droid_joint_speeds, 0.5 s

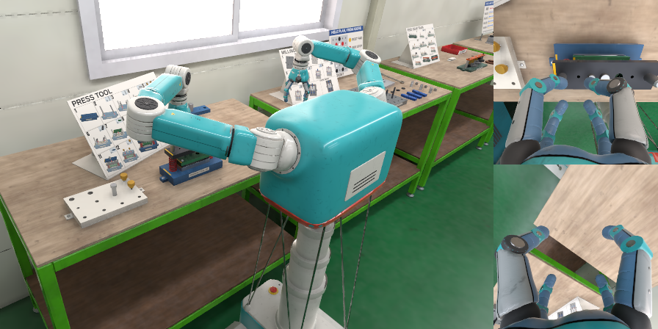R joints 78 75 -52 116 105 -103 69, 394 -294 215, -1 -1 -100, 99 -13 -1, 94, tips 0 -53 123, 53 0 123, 0 54 123, -54 0 123. L joints 87 64 -70 103 -81 92 10, 467 252 170, 3 0 -100, 67 -74 2, 37, tips 0 25 123, 24 0 123, 0 -26 123, -25 0 123. Torso joints 429. Base. Camera -527 927 801, 59 -61 -53, -69 -72 7

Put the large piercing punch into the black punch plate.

[0.00, 0.00, 0.00, 0.00, 0.00, 0.00, 0.00, 0.26, 0.000, 0.000, 0.000, 0.000, 0.000, 0.000, 0.000, 0.000, 0.000, 0.000, 0.000, 0.000, -0.16, 0.47, -0.01, -0.17, 0.06, -0.03, -0.66, 0.71, 0.000, 0.000, 0.000, 0.000, 0.000, 0.000, 0.000, 0.000, 0.000, 0.000, 0.000, 0.000, 0.001, 0.000, 0.000, 0.000]
